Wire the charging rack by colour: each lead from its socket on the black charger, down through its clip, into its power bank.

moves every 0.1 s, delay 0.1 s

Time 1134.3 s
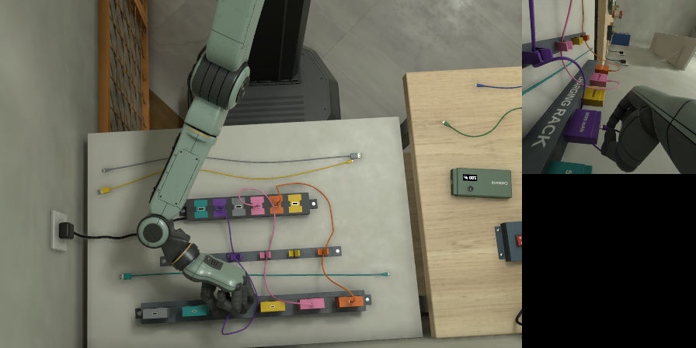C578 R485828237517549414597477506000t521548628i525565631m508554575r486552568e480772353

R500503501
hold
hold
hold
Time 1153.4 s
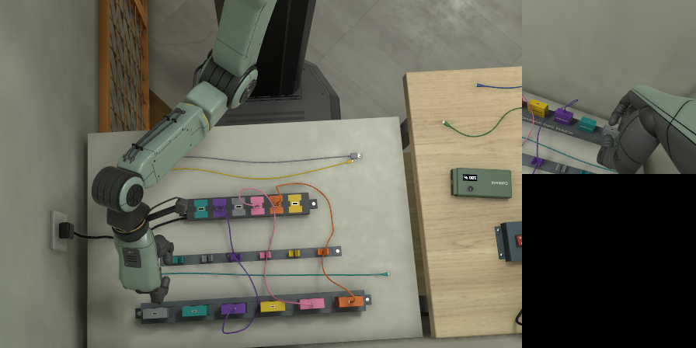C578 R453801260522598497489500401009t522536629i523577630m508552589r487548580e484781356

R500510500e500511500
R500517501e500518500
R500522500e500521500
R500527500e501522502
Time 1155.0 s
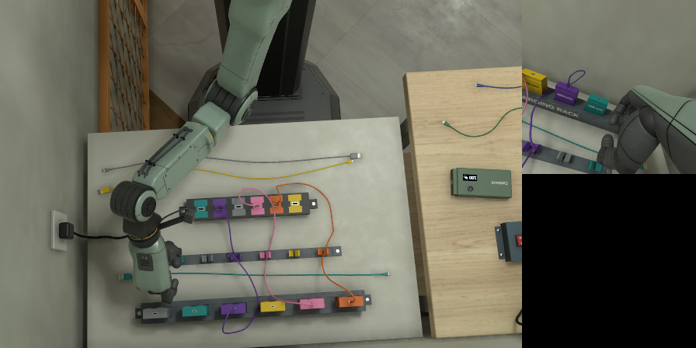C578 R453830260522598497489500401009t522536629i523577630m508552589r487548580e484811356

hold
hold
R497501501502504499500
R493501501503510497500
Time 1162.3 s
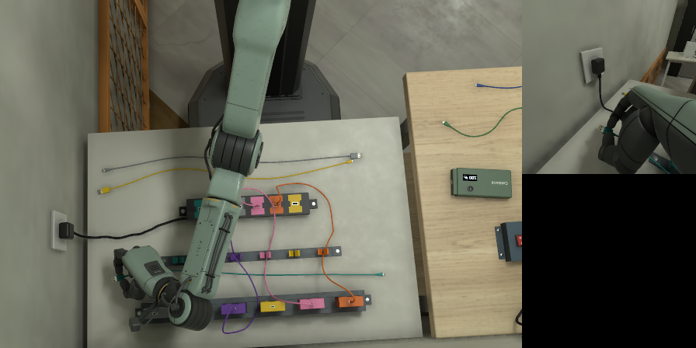C578 R419837258438576479465497594002t522540628i525569631m508554575r486552567e490795326

R504457505493492524500i501493496
R503454505492489525500t501508497i501492496
R503450506491486526500t502509497i502491496
R503447506491483525500
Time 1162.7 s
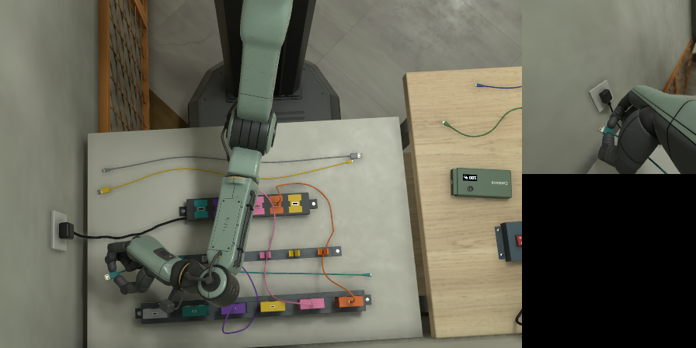C578 R420815259421547460452493587002t522540628i524569631m508554575r486552567e497806341

R503443504493481524500
R503440502494480522500
R503440500495480519500
R502439500496481517500
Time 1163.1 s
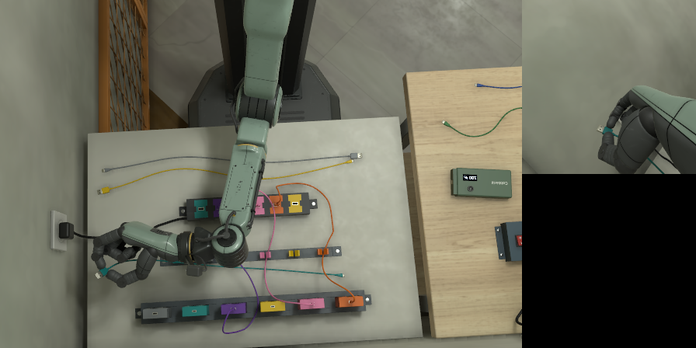C578 R421788259427518434432482571002t523540629i525569631m508554575r486552567e500813357

R500438501498481515500
R500438503499482514500
R500438504499483514500
R501439504499483514500
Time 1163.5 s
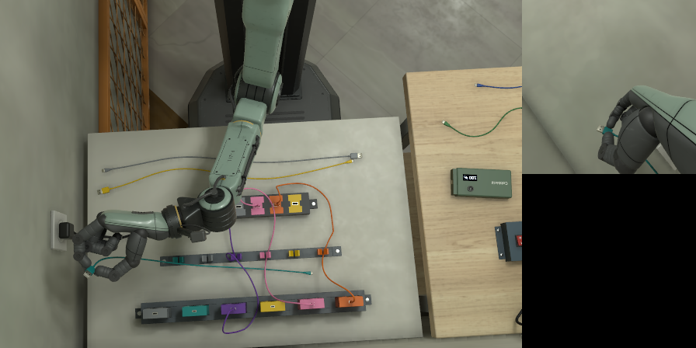C578 R422761259445504416420467551002t523540629i525568631m508554575r486552567e498815364

R502442504499484514500
R502445503499486515500
R502449502499488514500
R502452501499489513500
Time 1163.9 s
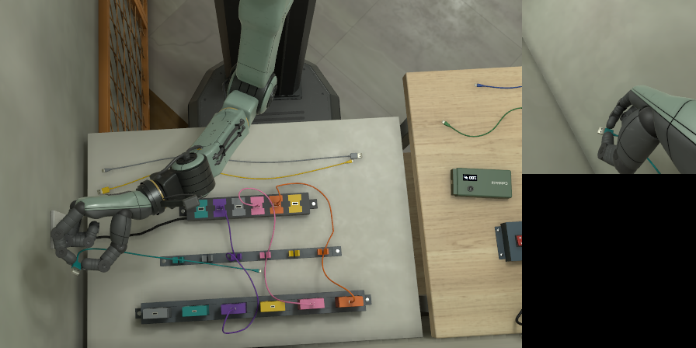C578 R424736260464495407420451533002t523540629i525568631m508554575r486552567e494814363

R502453501498490513500
R501454501498492512500
R499454500498493511500
R499456501499493510500
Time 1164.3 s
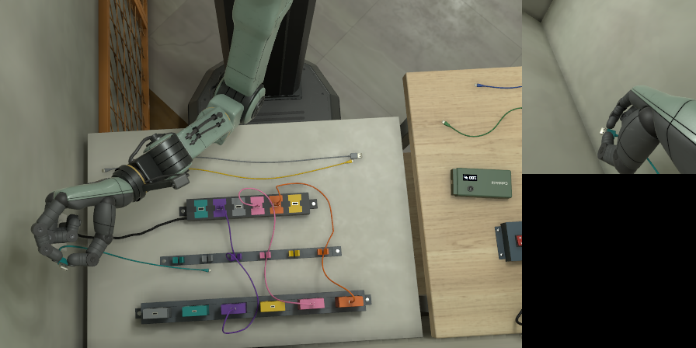C578 R425713260480487403427436523002t523540629i525568631m508554575r486552567e485811355

R500459502501494510500
R501461503501494510500
R502464506502493510500
R504469510503493511500t502510495i501491496
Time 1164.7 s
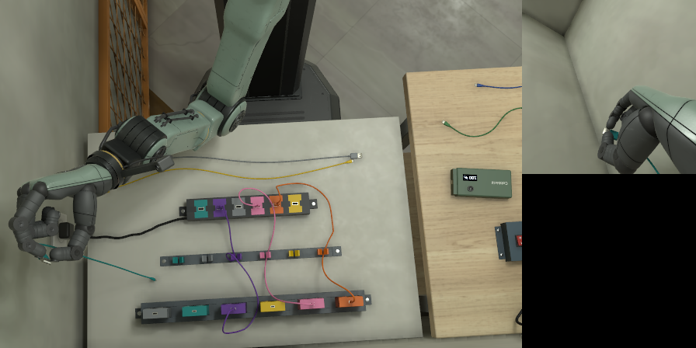C578 R425698261490488401434426516001t523541629i526567631m508554575r486552567e474804347

R506472513503493512500
R508474514503493511500
R508480514504493510500
R508486513503494509500
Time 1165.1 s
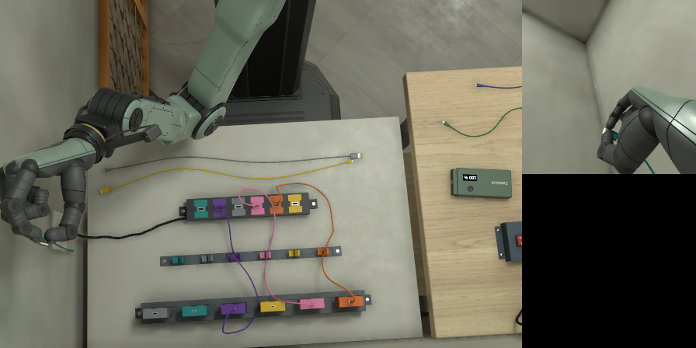C578 R429687267502493400447415505001t524541629i525567631m508554575r486552567e463799346

R505493508501496506500i501493496
Rt500507497i500495497
Rt500505497i500496498m500500501
hold
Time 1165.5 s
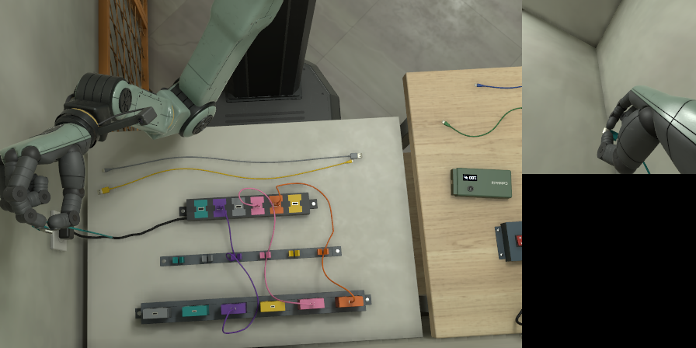C578 R430685269505494400451413503001t524540629i525567631m508554575r486552567e461798346

Rr500499501
Rm500500501
hold
B498500500
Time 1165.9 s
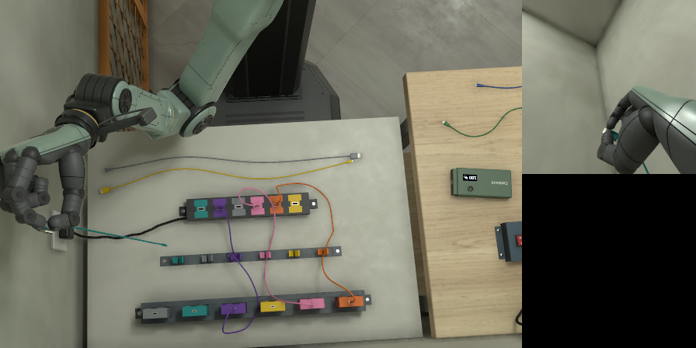C578 R430685269505494400451413503001t524540629i525567631m508554577r487551568e461798346

B490500500
B478500500
R500498505 B466500500
B456500500
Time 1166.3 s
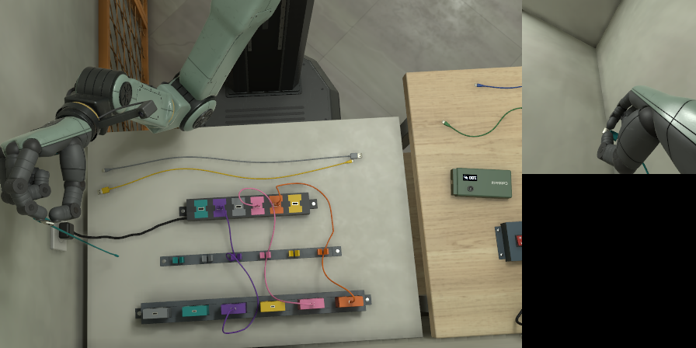C578 R430686276505494400451413503001t524540629i525567631m508554577r487551568e461798355

B450500500
B448500500
B449500500
B453500500
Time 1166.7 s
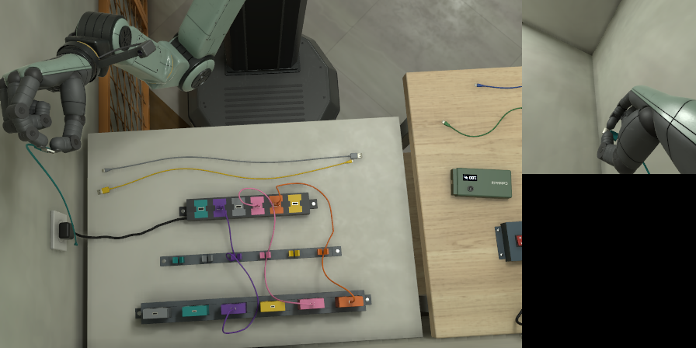C578 R429685303505494400451413503001t524540629i525567631m508554577r487551568e459798378

B460500501
B470500501
B483500500
hold
